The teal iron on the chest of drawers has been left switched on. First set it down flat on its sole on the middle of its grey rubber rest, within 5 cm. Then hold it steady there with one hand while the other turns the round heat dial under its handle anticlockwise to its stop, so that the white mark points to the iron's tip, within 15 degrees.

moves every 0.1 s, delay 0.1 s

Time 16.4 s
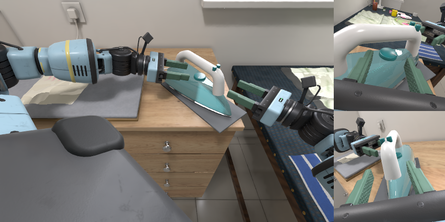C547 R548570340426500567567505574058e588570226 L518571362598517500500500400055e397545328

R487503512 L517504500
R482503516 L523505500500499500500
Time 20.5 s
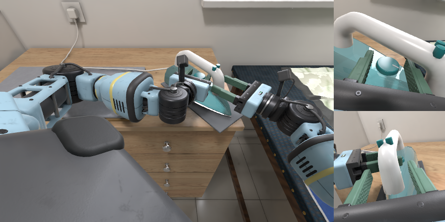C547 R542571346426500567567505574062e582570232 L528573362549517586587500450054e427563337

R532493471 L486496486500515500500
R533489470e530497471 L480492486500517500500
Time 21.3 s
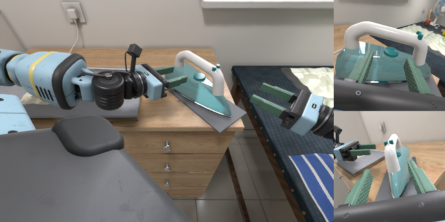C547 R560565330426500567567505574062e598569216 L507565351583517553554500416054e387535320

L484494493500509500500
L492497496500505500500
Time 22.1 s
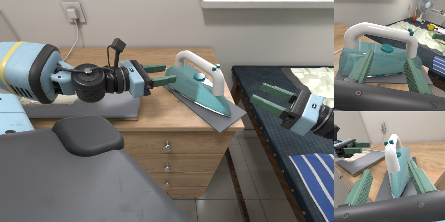C547 R560565330426500567567505574062e598569216 L503563349587517546546500411054e382530314

hold
hold
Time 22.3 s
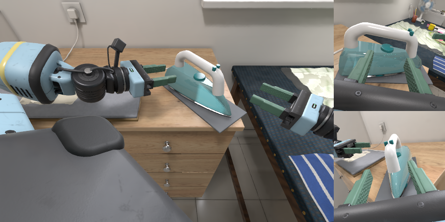C547 R560565330426500567567505574062e598569216 L503563348587517546546500411054e382530313

hold
hold
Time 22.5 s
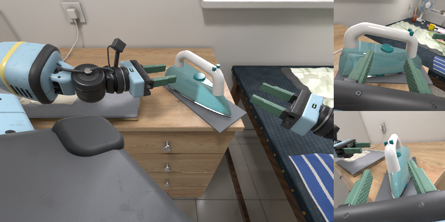C547 R560565330426500567567505574062e598569216 L503563348587517546546500411054e382530313

done
